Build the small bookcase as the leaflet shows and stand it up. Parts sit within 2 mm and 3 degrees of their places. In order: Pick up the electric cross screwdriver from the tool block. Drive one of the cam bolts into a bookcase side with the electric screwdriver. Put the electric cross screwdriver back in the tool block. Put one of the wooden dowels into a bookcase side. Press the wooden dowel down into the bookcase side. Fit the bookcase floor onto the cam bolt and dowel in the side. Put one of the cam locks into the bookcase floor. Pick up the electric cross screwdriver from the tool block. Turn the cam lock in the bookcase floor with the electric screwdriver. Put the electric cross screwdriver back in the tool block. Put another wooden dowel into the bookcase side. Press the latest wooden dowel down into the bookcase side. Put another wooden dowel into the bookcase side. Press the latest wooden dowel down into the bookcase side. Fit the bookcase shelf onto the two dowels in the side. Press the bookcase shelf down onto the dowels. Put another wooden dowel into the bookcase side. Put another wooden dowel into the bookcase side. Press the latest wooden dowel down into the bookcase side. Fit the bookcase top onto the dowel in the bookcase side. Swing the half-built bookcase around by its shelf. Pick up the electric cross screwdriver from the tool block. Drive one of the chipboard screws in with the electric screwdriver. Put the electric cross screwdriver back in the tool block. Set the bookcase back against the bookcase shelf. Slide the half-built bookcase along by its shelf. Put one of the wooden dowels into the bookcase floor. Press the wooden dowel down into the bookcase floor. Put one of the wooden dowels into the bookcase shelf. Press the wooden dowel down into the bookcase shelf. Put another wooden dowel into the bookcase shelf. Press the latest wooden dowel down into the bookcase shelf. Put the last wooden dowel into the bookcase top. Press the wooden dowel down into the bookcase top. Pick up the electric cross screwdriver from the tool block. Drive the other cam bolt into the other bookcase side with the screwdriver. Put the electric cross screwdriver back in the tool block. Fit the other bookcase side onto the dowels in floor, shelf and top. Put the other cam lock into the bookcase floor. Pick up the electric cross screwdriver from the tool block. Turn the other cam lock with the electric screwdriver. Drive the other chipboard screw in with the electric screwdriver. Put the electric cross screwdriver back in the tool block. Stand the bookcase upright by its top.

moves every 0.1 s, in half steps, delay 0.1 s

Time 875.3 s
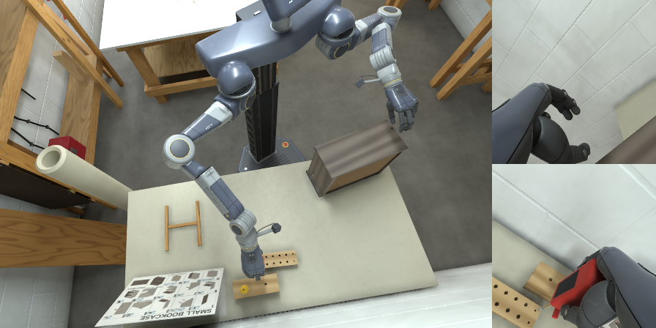C566 R496752259505600500515499401035t512522624i517572625m503573625r486566622l472587610e436673337 L627705373527586456481549585044t515483624i523424625m506424625r490459566l479461560e635692491

Rt504548477m501480492r502498499e485576512
R500496502e493582511
Rt505548477r502496499e498580514
Rr503495499e506578513
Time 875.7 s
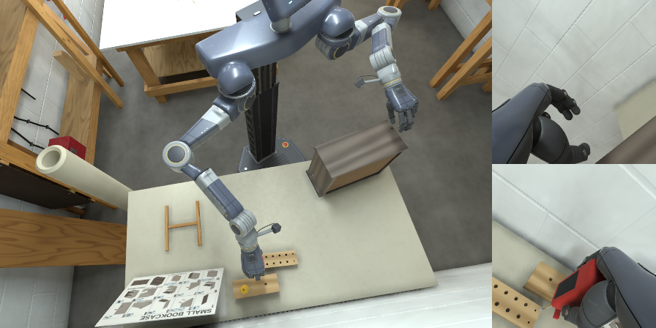C566 R496752259505600500515499401036t511522624i517572625m503573625r486566622l472587610e434690341 L627705373527586456481549585044t515483624i523424625m506424625r490459566l479461560e635692491

Re512576513
Rr502497499e518576514
R513492508e523556505 L512504511500498502500
R541482517500498500500 L536512525503494506500
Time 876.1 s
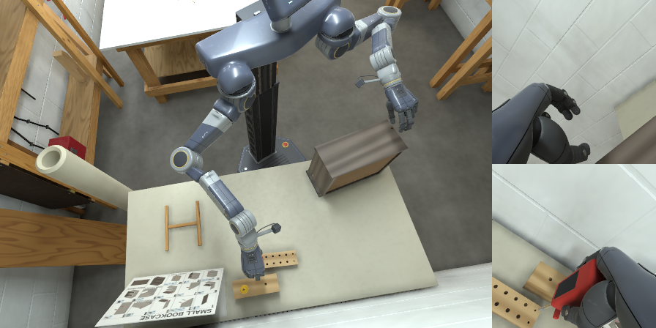C566 R497752259505600500515499401036t512522624i517572625m503573625r486566622l472587610e437706344 L627705373527586456481549585044t515483624i523424625m506424625r490459566l479461560e634692492

R568472527500494500500 L558522541505490507500
R587464535500492502500 L574528553505488509500e457482554
R596460538500492500500 L582532558506488511500
R598460535500492500500e545480462 L585532559508488513500
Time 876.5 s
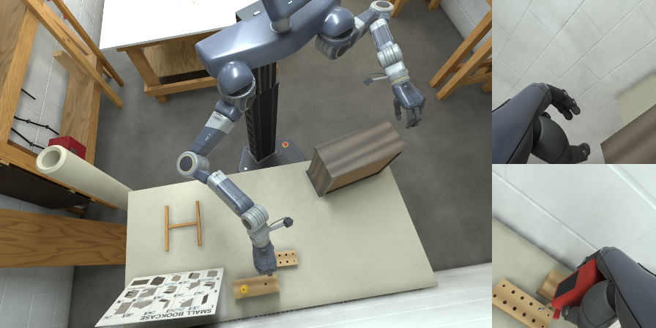C566 R512746265505600501519500402035t511522624i517572625m503573625r486566622l472587610e443704338 L640711382525589462472544585044t515483624i523424625m506424625r490459566l479461560e625689503

R596464536500492500500e549478461 L584532557508486511500
R596464536500492500500e555478462 L582532556508486511500
R596464536500492500500e560478464 L582532556508486511500
R596462538500492500500t506548477m501480493e566474465 L582532558508486511500
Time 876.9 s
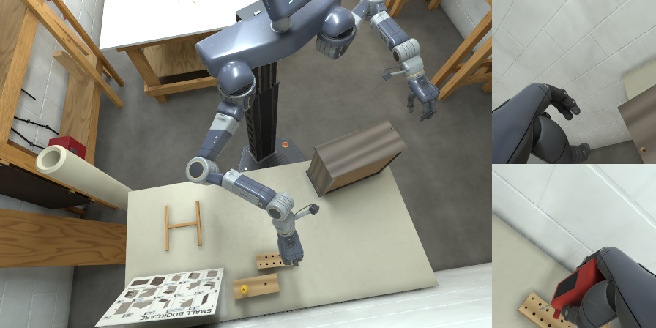C566 R533739272505600501525500403035t511522624i517572625m503573625r486566622l472587610e455699330 L659718395520593469460536584044t515483624i523424625m506424625r490459566l479461560e620685509

R594462538500492500500e570474468 L573528551505488509500
R594460536500492498500e571478474 L558522543505492507500
R594462536500492498500e576476478 L536514527505494505500
R594462538500492500500e580472481 L514506512
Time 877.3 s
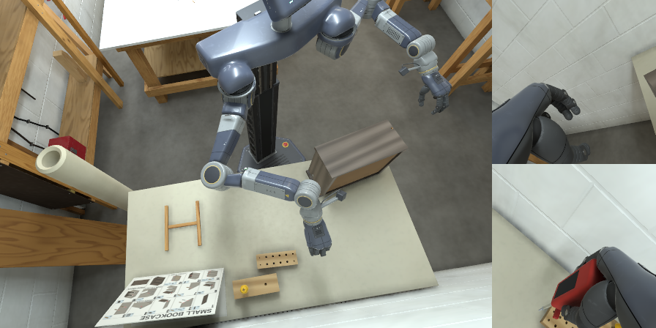C566 R555731280505600501531500405035t512522624i516572625m503573625r486566622l472587610e471694324 L674724405515596475451530582044t515483624i523424625m506424625r490459566l479461560e619685510

R586458543500490500500e575470486 L501500504
R576454554500490500500e568474493
R563448566500490500500e560472496
R556444575498490498500e556470499
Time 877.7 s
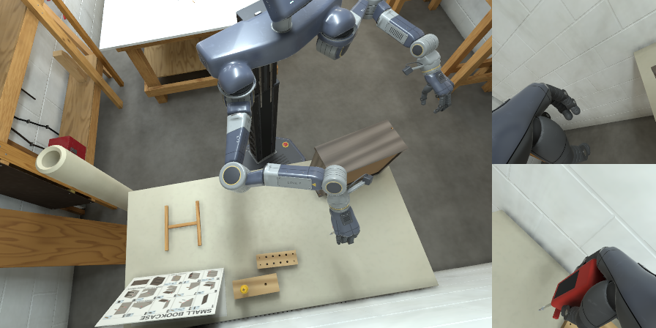C566 R574722290504600502537500407035t512522624i516572625m503573625r486566622l472587610e486688322 L675725405515596476450529582044t515483624i523424625m506424625r490459566l479461560e619685510

R555446577500488498500e553472501
R555444577500488500500e559464504
R552446576500490500500e562464508
R552446576500490500500e562466512
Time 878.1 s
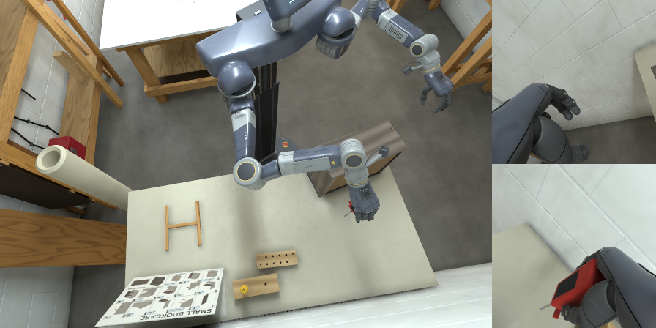C566 R587710307504600501545499411035t512522624i516572625m503573625r486566622l472587610e498681322 L675725405515596476450529582044t515483624i523424625m506424625r490459566l479461560e619685510

R552446576500488500500e565468518
R552444576500488500500t507548477e565464522
R552444576502490500500e568464527
R552444576500490500500e565460532
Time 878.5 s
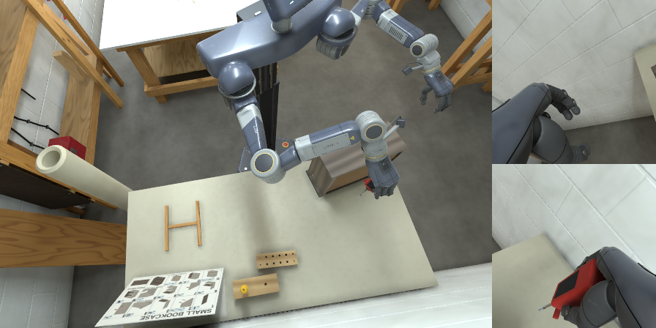C566 R599699323504600502552499415035t513522624i516572625m502573625r486565622l472587610e512673327 L675725405515596476450529582044t515483624i523424625m506424625r490459566l479461560e619685510

R552446576500488500500r502499500
R552444576500488498500
R552444576500490498500
R552444576500490500500r502501500
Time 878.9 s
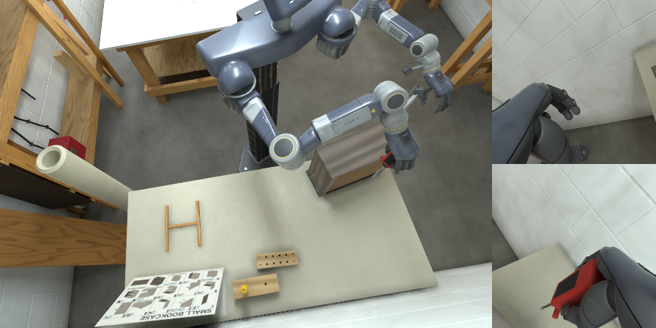C566 R612688340504600502559500419035t513522624i516572625m502573625r486565622l472587610e527665336 L675725405515596476450529582044t515483624i523424625m506424625r490459566l479461560e619685510

R552444576500488500500e559460561
R553444578500488500500e553456568
R551454580500488498500r502500500
R550470584500488498500
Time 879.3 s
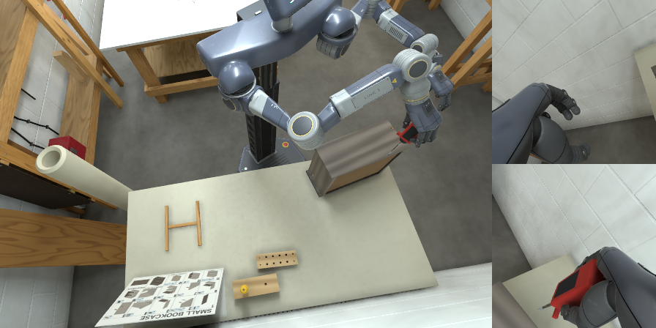C566 R625676356503600503566500425035t513522624i516572625m502573625r486565622l472587610e539657350 L675725405515596476450529582044t515483624i523424625m506424625r490459566l479461560e619685510

R544498585500486498500e551510566
R533532584500486498500
R527556581500484500500
R523560580500484500500
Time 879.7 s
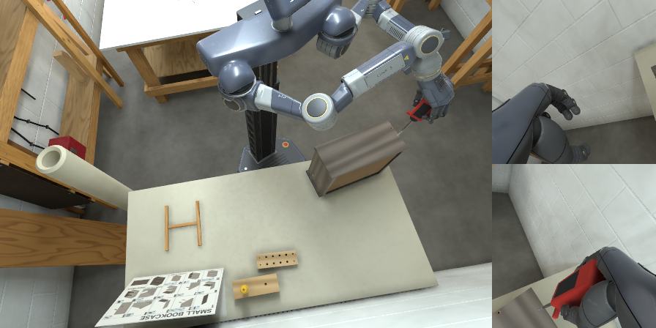C566 R634679375503600503573500432035t513522624i516572625m502573625r486565622l472587610e548661361 L675725406515596476450529582044t515483624i523424625m506424625r490459566l479461560e619684510

R520554574500486498500
R516542562500490498500
R510526541500492500500
R502508518
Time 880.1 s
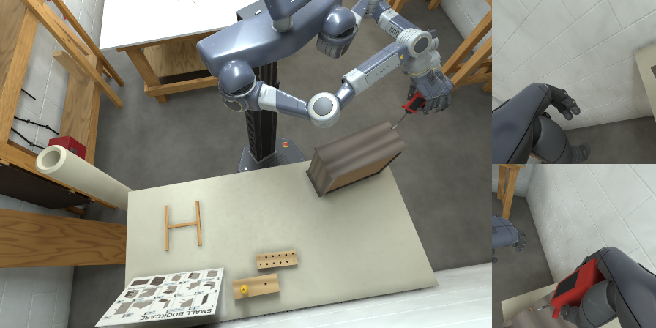C566 R640691390503600504580500440035t513522624i516572625m502573625r486565622l472587610e552667367 L675725405515596476450529582044t515483624i523424625m506424625r490459566l479461560e619684510

hold
R494496499
R494496499
hold
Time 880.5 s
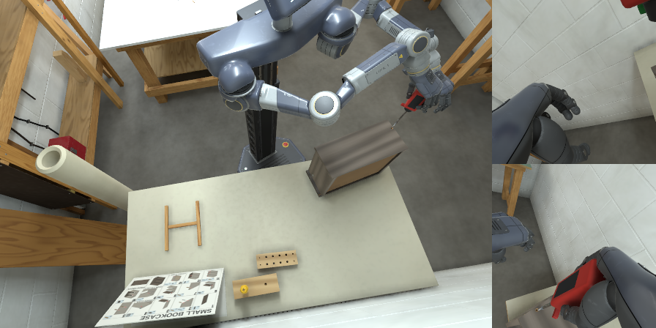C566 R640692390503600504580500440035t513522624i516572625m502573625r486565622l472587610e552667367 L675725405515596476450529582044t515483624i523424625m506424625r490459566l479461560e619684509

hold
R492496501 L496498501
R492496499
L494498499
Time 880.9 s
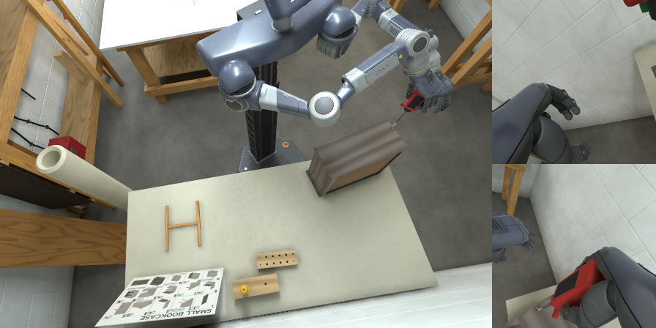C566 R640691390503600504580500441035t513522624i516572625m502573625r486565622l472587610e552667367 L675725405515596476450529582044t515483624i523424625m506424625r490459566l479461560e619684509

hold
hold
R499504504
R503510506
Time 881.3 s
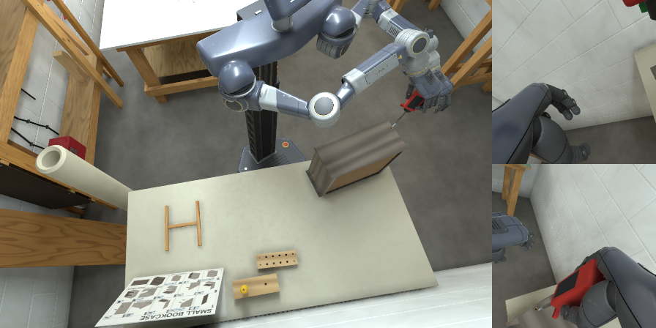C566 R640692390503600504580500440035t513522624i516572625m502573625r486565622l472587610e552668367 L674725405515596476450529582044t515483624i523424625m506424625r490459566l479461560e619684509

R501510504
R496504503
R496502501
R496500501
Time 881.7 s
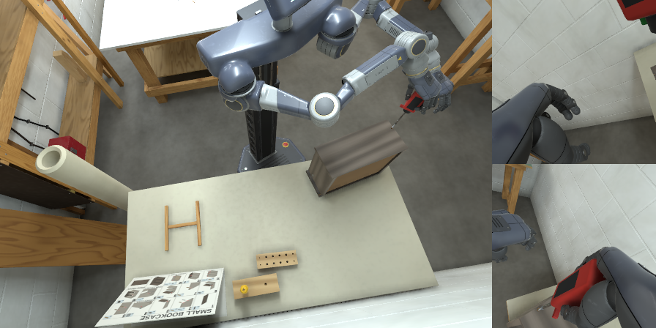C566 R641694391503600504580500441035t513522624i516572625m502573625r486565622l472587610e552669367 L675725405515596476450529582044t515483624i523424625m506424625r490459566l479461560e619684509

R496500501
R496500503
R494502503
hold
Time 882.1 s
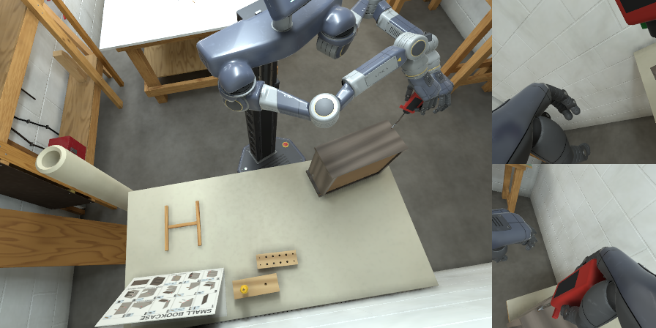C566 R640695391503600504580500441035t513522624i516572625m502573625r486565622l472587610e552669367 L675725405515596476450529582044t515483624i523424625m506424625r490459566l479461560e619684509

R496498499
hold
hold
hold
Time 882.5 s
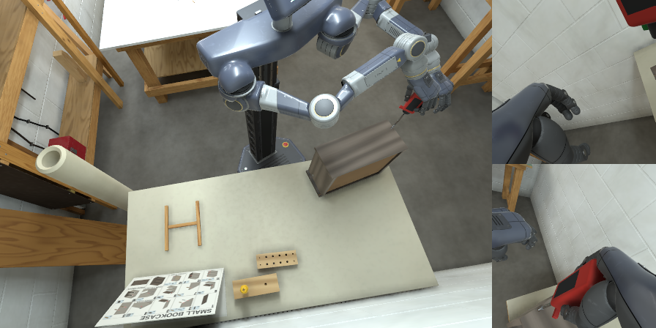C566 R641695391503600504580500440035t513522624i516572625m502573625r486565622l472587610e552669367 L675725405515596476450529582044t515483624i523424625m506424625r490459566l479461560e619684509

R496504503
R494512503
R494514501
R496512499
R496506501
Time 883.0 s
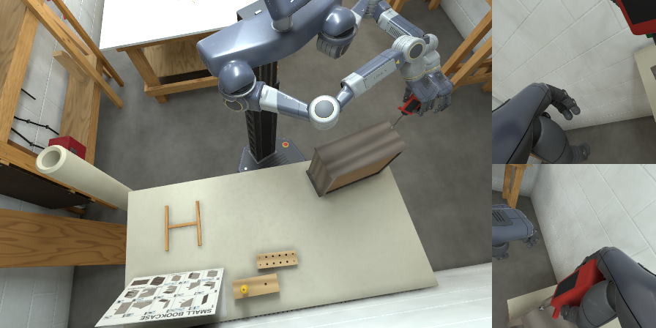C566 R640698391503600504580500440035t513522624i516572625m502573625r486565622l472587610e552671366 L675725405515596476450529582044t515483624i523424625m506424625r490459566l479461560e619684509

Ri504467487m501481493r501500499
hold
hold
Ri506466487r502498499
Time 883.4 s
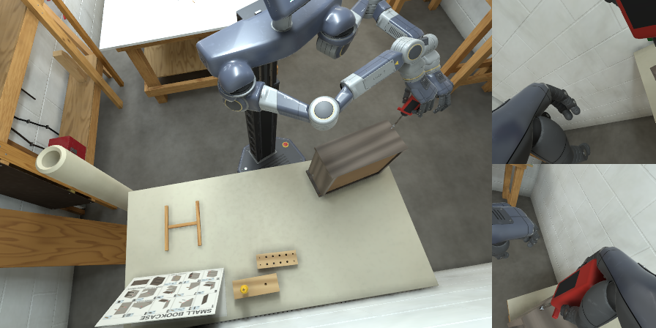C566 R640699391503600504580500441035t513522624i515572625m502573625r485565621l471587610e552672366 L674725405515596476450529582044t515483624i523424625m506424625r490459566l479461560e619684509

R496506499
R496512501
R496516501
R496518501r502496499 L498498500
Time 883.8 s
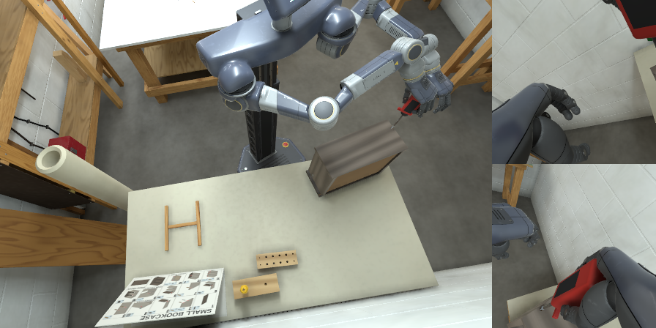C566 R640699391504600503580499441035t513522624i516572625m502573625r485565621l471587610e552672366 L674725405515596476450529582044t515483624i523424625m506424625r490459566l479461560e620684509

R498520500
R498522500
R498524500i504467488r502498499
Rt509550474i504470490m503482495r503496499
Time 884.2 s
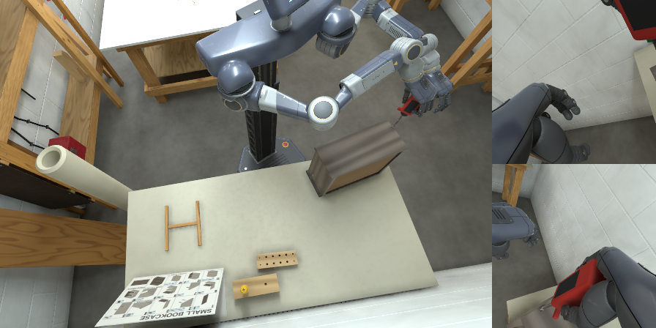C566 R640699391504600503581499441035t513522624i516572625m502573625r485565621l471587610e552672366 L674725405515596476450529582044t515483624i523424625m506424625r490459566l479461560e620685509

hold
hold
R498522500
R498522500r501494498
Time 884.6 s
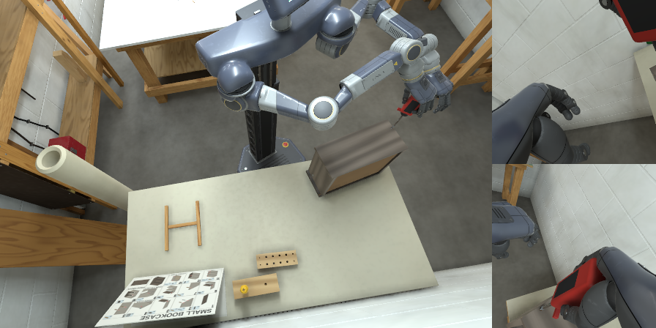C566 R640699391503600503581499441035t513523624i519572625m504574625r487565621l472587610e552672366 L674725405515596476450529582044t515483624i523424625m506424625r490459566l479461560e620685509

hold
R496522501
R496522501
R498522500
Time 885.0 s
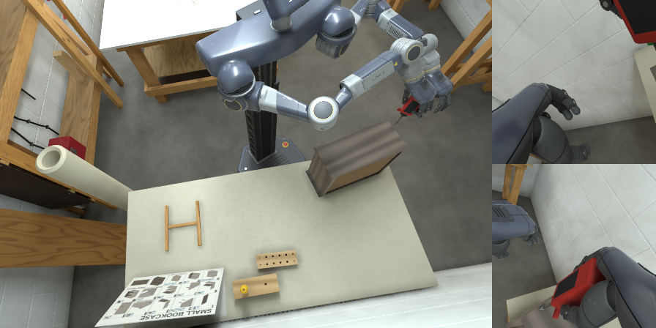C566 R640700391503600503581499441035t513523624i519572625m504574625r487565621l472587610e552673366 L674725405515596476450529582044t515483624i523424625m506424625r490459566l479461560e620685509

R498522500
hold
R498522500
hold
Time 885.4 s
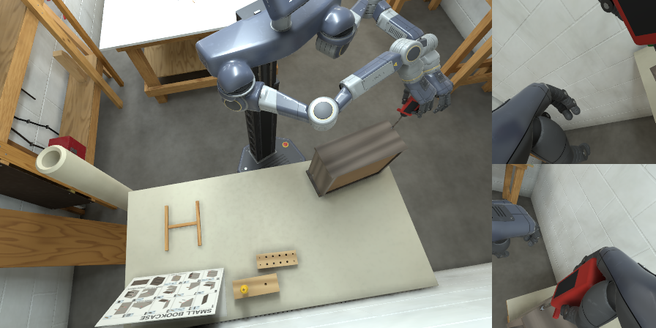C566 R640700391503600503581499441035t513523624i519572625m504574625r487565621l472587610e552673366 L674725405515596476450529582044t515483624i523424625m506424625r490459566l479461560e620685509

R496522501
hold
R498522500
R498522500
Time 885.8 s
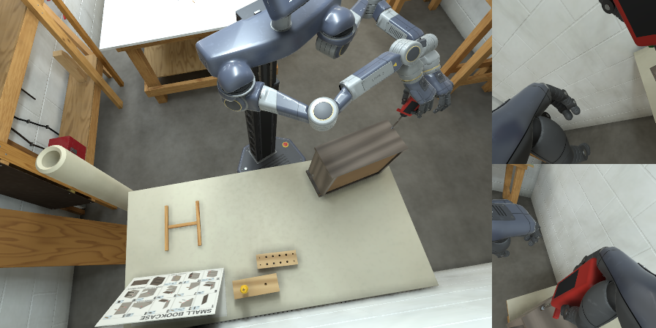C566 R640700391503600503581499441035t513523624i519572625m504574625r487565621l472587610e552673366 L674725405515596476450529582044t515483624i523424625m506424625r490459566l479461560e620685509

R498524500
hold
hold
hold
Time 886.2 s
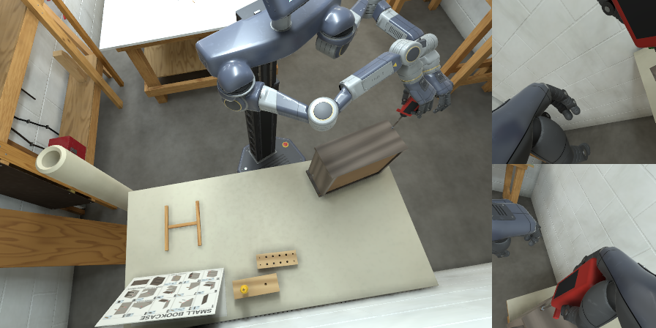C566 R640701391503600503581499441036t513523624i519572625m504574625r487565621l472587610e552673366 L674724405515596476450529582044t515483624i523424625m506424625r490459566l479461560e620685509

hold
R496524501
hold
hold
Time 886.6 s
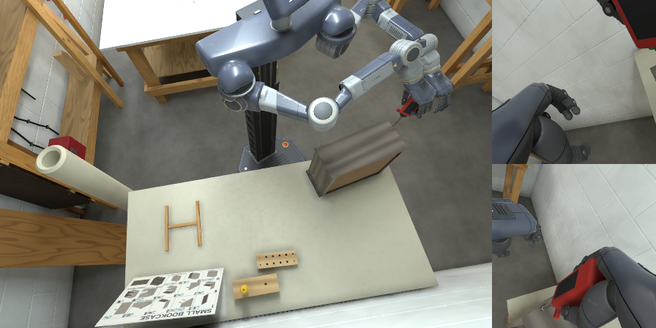C566 R640701391504600503581499441036t512523624i519572625m504574625r487565621l472587610e552673366 L674725405515596476450529582044t515483624i523424625m506424625r490459566l479461560e620685509

R498524498
hold
hold
R498524500
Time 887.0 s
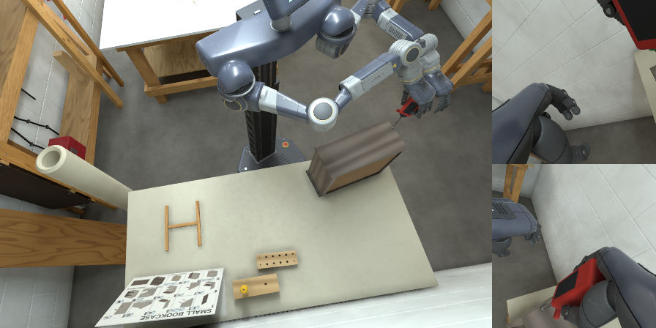C566 R640701391504600503581499442036t512523624i519572625m505574625r487565621l472587610e552674366 L674725405515596476450529582044t515483624i523424625m506424625r490459566l479461560e620685509

hold
hold
R496524499
R496524499
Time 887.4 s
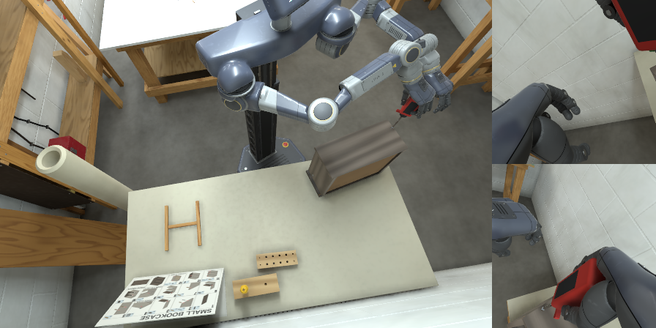C566 R641702391504600503581499442036t512523624i519572625m505574625r487565621l472587610e552674366 L674725405515596476450529582044t515483624i523424625m506424625r490459566l479461560e620685509

hold
R498524498
R498526498
hold
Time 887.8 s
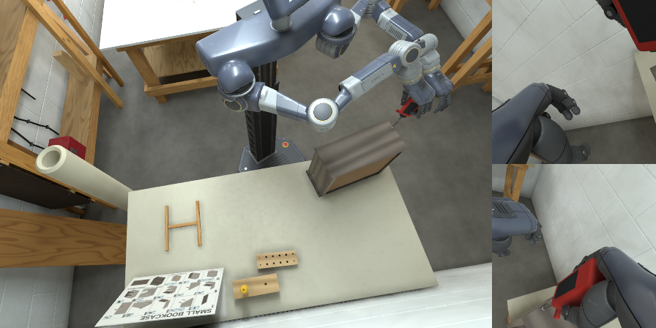C566 R641702391504600503581499442036t512522624i519572625m505574625r487565621l472587610e552674366 L674725405515596476450529582044t515483624i523424625m506424625r490459566l479461560e620685509

hold
hold
hold
R496526499
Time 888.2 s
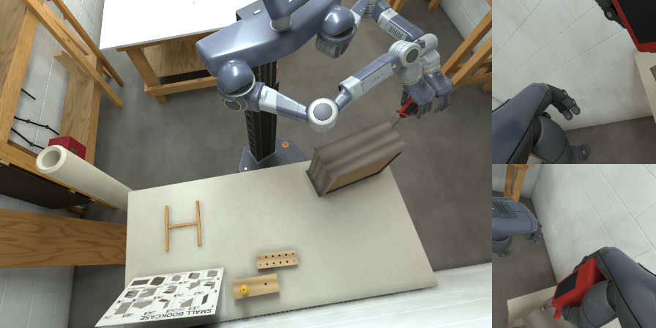C566 R641702391504600503581499442036t512522624i519572625m505574625r487565621l472587610e552674366 L674725405515596476450529582044t515483624i523424625m506424625r490459566l479461560e620685509

hold
hold
hold
hold
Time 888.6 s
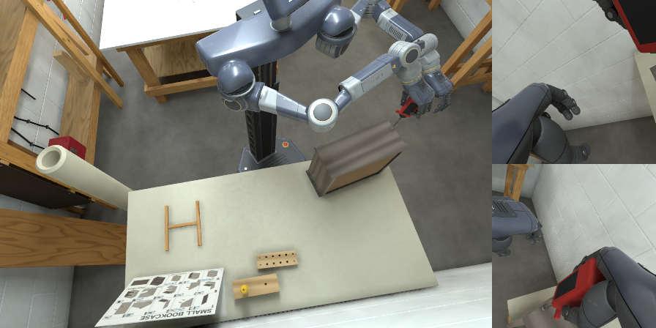C566 R640702391504600503581499442036t511523624i519572625m505574625r487565621l472587610e552674366 L674724405515596476450529582044t515483624i523424625m506424625r490459566l479461560e620685509

R498526498
hold
hold
hold
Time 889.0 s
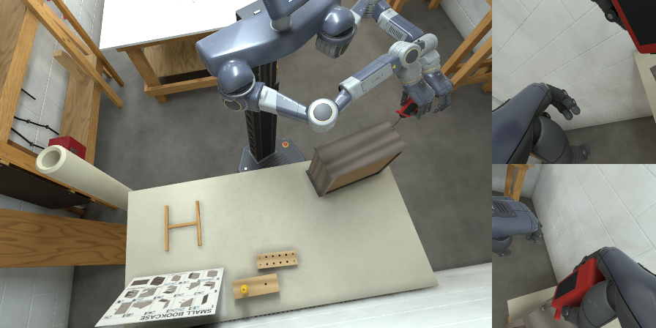C566 R641702391504600503581499442036t511522624i519572625m505574625r487565621l472587610e552674366 L674724405515596476450529582044t515483624i523424625m506424625r490459566l479461560e620685509

R496526499
hold
R496526499
hold
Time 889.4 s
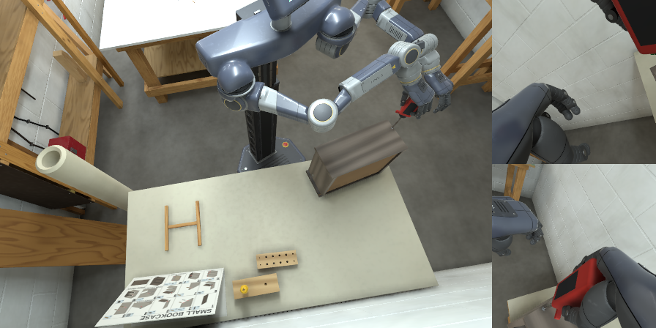C566 R641703391504600503581499442036t511522624i519572625m505574625r487565621l472587610e552674366 L674724405515596476450529582044t515483624i523424625m506424625r490459566l479461560e620685509

R498528498
hold
R496526499
hold
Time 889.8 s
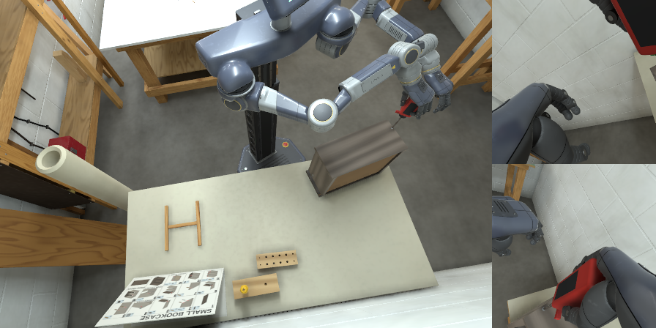C566 R641703391504600503581499442036t511522624i519572625m505574625r487565621l472587610e552675366 L674724405515596476450529582044t515483624i523424625m506424625r490459566l479461560e620685509

hold
R496528499
hold
R496526499
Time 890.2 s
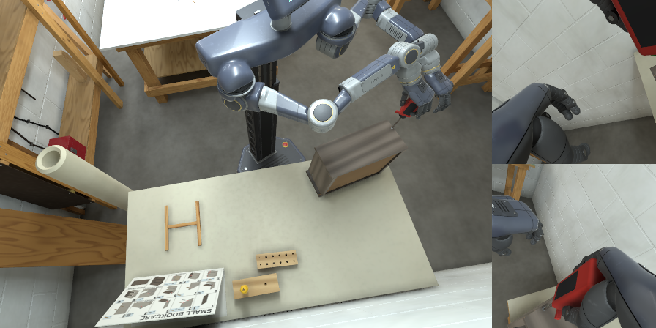C566 R641703391504600503581498442036t510522624i519572625m505574625r487565621l472587610e552675366 L674724405515596476450529582044t515483624i523424625m506424625r490459566l479461560e620685509

hold
hold
hold
R496526499
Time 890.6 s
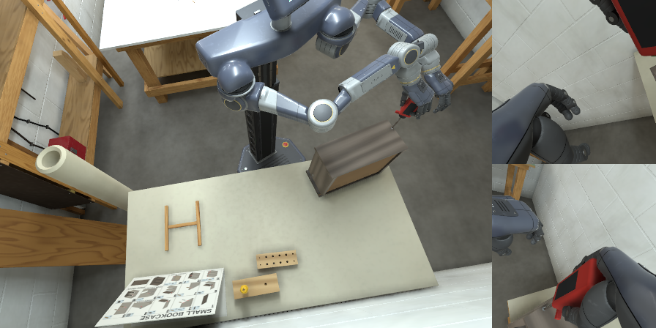C566 R641703391504600503581499442036t510522624i519572625m505574625r487565621l472587610e552675366 L674725405515596476450529582044t515483624i523424625m506424625r490459566l479461560e620685509

hold
hold
hold
R496528497
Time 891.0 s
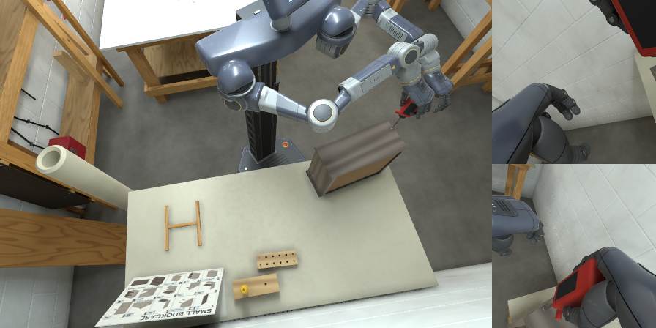C566 R641703392504600503582498442036t509522623i519571625m505574625r487565621l472587610e552675366 L674724405515596476450529582044t515483624i523424625m506424625r490459566l479461560e620685509

hold
hold
hold
hold
